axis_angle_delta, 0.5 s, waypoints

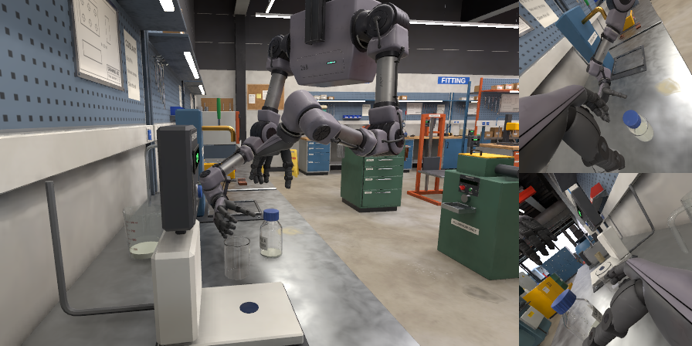R 394 -33 101, -35 89 -28, 93 37 2, 96, tips 15 -12 123, 26 105 124, 5 106 125, -16 107 122, -40 102 103. L 387 112 246, 1 0 -100, -5 100 0, 78, tips 15 0 125, 25 -93 126, 5 -93 125, -15 -94 122, -37 -89 109. Base. Camera 961 738 414, -63 -76 -17, -77 64 0

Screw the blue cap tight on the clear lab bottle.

right position: 0.4 -1.0 0.6; rotation: 0.75 0.66 -0.03 0.5; thumb: 0.0 0.0 0.0; index: 0.0 0.0 0.0; middle: 0.0 0.0 0.0; ring: 0.0 0.0 0.0; little: 0.0 0.0 0.0
left rotation: 0.58 -0.17 -0.80 0.1; thumb: 0.0 0.0 0.0; index: 0.0 0.0 0.0; middle: 0.0 0.0 0.0; ring: 0.0 0.0 0.0; little: -0.1 -0.3 -0.1
base: 0.0 0.0 0.0
